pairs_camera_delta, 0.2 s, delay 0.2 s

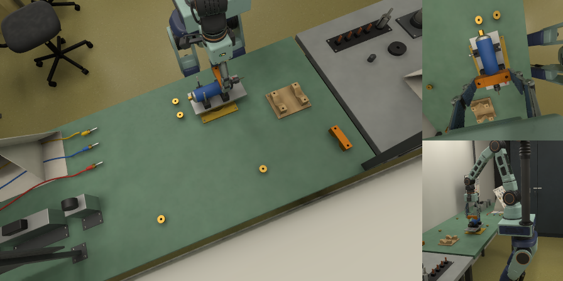R 29 -211 772, 11 35 93, -36 -86 37, 85. Base. Camera 789, -11 -36 -93

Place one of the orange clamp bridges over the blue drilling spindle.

position x=-2 y=+3 z=+1 grip=-10 | base forward=+0 left=+0 turn_left=+0.0
